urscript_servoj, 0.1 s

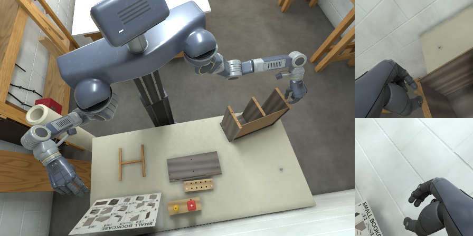R joints -50 -47 127 124 102 -82 -37, 297 -410 1335, 52 -1 -86, 82 27 50, 30, tips 15 24 124, 23 69 125, 6 69 126, -10 40 66, -21 39 59. L joints 89 47 -30 55 55 -83 -68, 320 659 1074, 0 0 -100, -100 6 0, 6, tips 16 -31 124, 16 -63 125, 6 -43 73, -10 -40 65, -22 -39 59. Torso joints 821. Base. Camera 518 -63 2031, -39 12 -91, 46 89 -8
servoj([-0.8663, -0.8145, 2.2213, 2.1644, 1.7818, -1.4247, -0.6518]) # right
rq_move(176) # right
set_thumb([0.015, 0.024, 0.124]) # right
set_index([0.023, 0.069, 0.125]) # right
set_middle([0.006, 0.069, 0.126]) # right
set_ring([-0.010, 0.040, 0.066]) # right
set_little([-0.021, 0.039, 0.059]) # right
servoj([1.5492, 0.8187, -0.5171, 0.9633, 0.9679, -1.4559, -1.1805]) # left
rq_move(238) # left
set_thumb([0.016, -0.031, 0.124]) # left
set_index([0.016, -0.063, 0.125]) # left
set_middle([0.006, -0.043, 0.073]) # left
set_ring([-0.010, -0.040, 0.065]) # left
set_little([-0.022, -0.039, 0.059]) # left
set_torso([0.821])
set_base([0.000, 0.000, 0.0000])

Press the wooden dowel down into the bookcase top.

rq_move(175) # right
set_thumb([0.015, 0.025, 0.124]) # right
servoj([1.5481, 0.8372, -0.5110, 0.9642, 0.9710, -1.4734, -1.1709]) # left
rq_move(237) # left
set_index([0.015, -0.063, 0.125]) # left
set_middle([0.006, -0.043, 0.074]) # left
set_base([0.000, 0.000, 0.0002])
